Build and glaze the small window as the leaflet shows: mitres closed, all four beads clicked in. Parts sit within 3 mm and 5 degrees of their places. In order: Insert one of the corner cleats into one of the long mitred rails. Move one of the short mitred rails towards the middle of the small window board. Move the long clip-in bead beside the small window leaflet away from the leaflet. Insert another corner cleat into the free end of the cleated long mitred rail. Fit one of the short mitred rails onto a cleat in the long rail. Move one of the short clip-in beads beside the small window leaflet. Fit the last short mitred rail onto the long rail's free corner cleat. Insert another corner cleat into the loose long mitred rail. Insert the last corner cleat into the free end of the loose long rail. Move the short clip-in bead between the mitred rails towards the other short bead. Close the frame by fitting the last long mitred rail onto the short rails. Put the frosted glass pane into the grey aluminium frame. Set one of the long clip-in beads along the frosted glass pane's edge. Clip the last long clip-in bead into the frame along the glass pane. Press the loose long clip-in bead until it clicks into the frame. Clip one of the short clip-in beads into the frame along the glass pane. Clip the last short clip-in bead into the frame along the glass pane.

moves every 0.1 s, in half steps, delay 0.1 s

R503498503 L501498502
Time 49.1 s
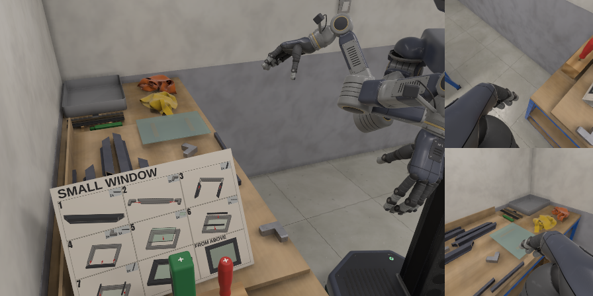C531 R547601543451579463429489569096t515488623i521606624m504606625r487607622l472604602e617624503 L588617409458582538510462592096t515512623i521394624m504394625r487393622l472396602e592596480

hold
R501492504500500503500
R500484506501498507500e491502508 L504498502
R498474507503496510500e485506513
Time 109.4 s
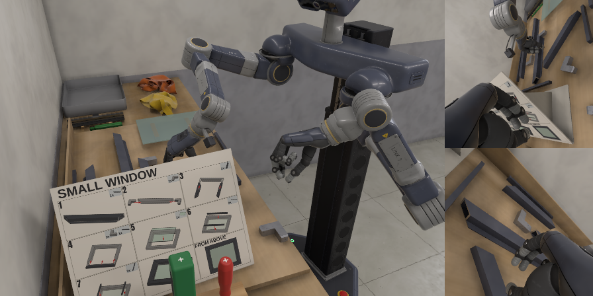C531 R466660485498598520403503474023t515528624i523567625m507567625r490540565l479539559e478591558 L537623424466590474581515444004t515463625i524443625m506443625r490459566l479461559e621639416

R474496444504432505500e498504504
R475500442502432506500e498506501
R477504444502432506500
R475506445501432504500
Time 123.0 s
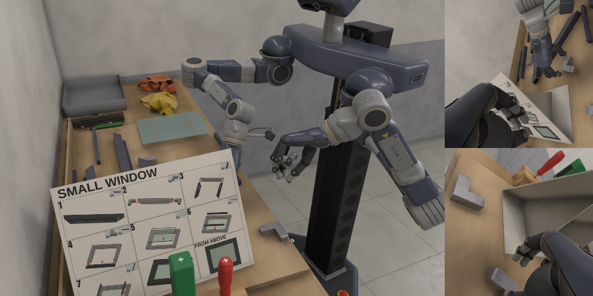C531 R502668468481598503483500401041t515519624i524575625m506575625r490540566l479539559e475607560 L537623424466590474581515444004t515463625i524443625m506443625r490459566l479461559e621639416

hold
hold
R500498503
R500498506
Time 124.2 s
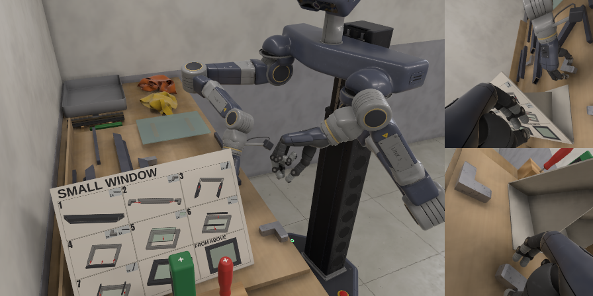C531 R501677469481598503483500401041t515519624i524575625m506575625r490540566l479539559e475612560 L537623424466590474581515444004t515463625i524443625m506443625r490459566l479461559e621639416

R503508503
hold
hold
Rt500506500i500496500m500496500
Rt500507500m500495500
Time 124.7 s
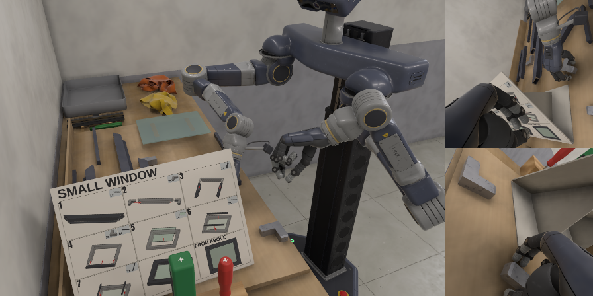C531 R502679469481598503483500401041t515519624i524575625m506575625r490540566l479539559e475614560 L537623424466590474581515444004t515463625i524443625m506443625r490459566l479461559e621639416

Ri500495500m500495500
Rt500505500i500496500m500495500
Rt500504500i500496500m500495500
Rt500504500i500496500m500495500
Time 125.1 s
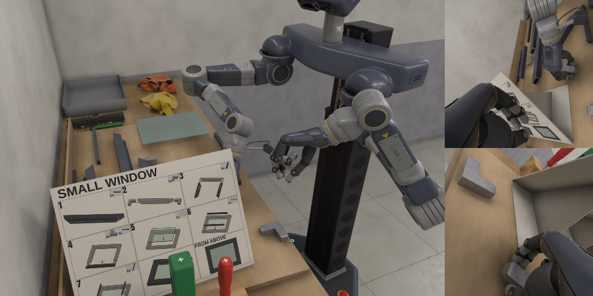C531 R502679469481598503483500401029t515526624i524570625m506570625r490540566l479539559e475614560 L537623424466590474581515444004t515463625i524443625m506443625r490459566l479461559e621639416

Rt500504500i500496500m500495500
Rt500504500i500496500m500495500
Rt500499500i500496500m500499500
Ri499495500
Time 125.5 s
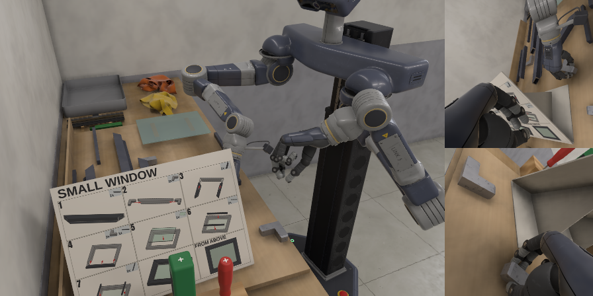C531 R502679469481598503483500401021t515529625i524565625m506565626r490540566l479539559e475614560 L537623424466590474581515444004t515463625i524443625m506443625r490459566l479461559e621639416

Rt501511497i499497499m500494498
Rt502523493i498493498m499490496r500500497l500500497
R501496502t503531489i498490496m499487494
R501474502t503528489i498488496m499487494r500500497
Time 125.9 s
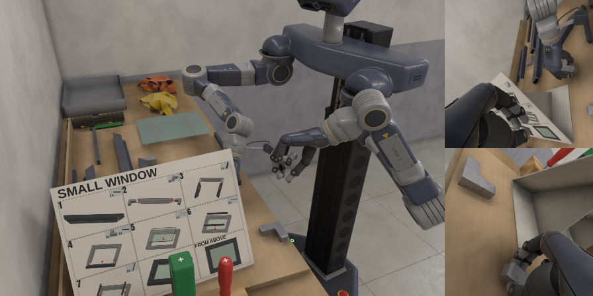C531 R502679469481598503483500401019t515530624i524564625m506563626r490540565l479539559e475614560 L537623424466590474581515444004t515463625i524443625m506443625r490459566l479461559e621639416

R500450503m500486494r500500497l501501498e498466501
R496436514501494502500t502526490i499487496l501501498
R490432522501484502500r500500497l501501498
R463446521501470502500r500501497l500500498
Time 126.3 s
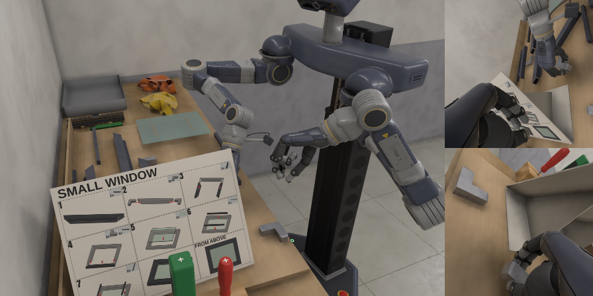C531 R501670469481598503485500401017t515531624i523564625m507564625r490540561l479540555e475608562 L537623424466590474581515444004t515463625i524443625m506443625r490459566l479461559e621639416

R434464508503460503500
R415482477501462502500i498488496r500501497l500500498
R414496444501470502500e501520473 Le500500500
R422506422500478503500e504528439
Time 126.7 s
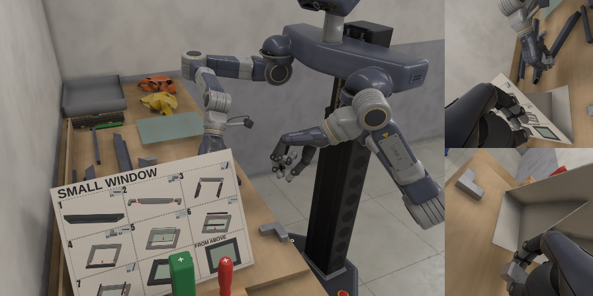C531 R488662469479598499510501401017t515531624i524564625m507564626r490541558l479540553e474605570 L537623425466590474581515444004t515463625i524443625m506443625r490459566l479461559e621639416

R431512414500482503500r500501499l500501499e510532421
R435514413500484503500e518534409
R438516416500484503500e527532402
R455530436500488503500r499501499e530534420
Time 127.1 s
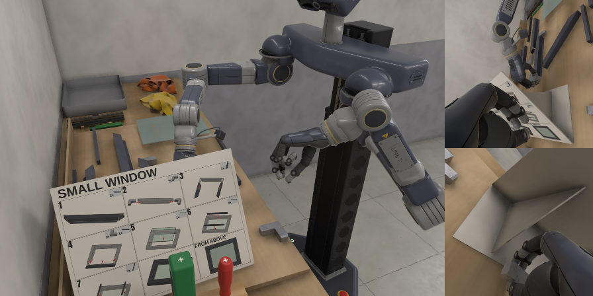C531 R472664450479598497525502403017t515531624i524564625m507564626r490542556l478541551e476612554 L537623424466590474581515444004t515463625i524443625m506443625r490459566l479461559e621639416

R471546459498492501500e526536441
R486550483e517532470
R496544498e508524488
R501524504500500503500
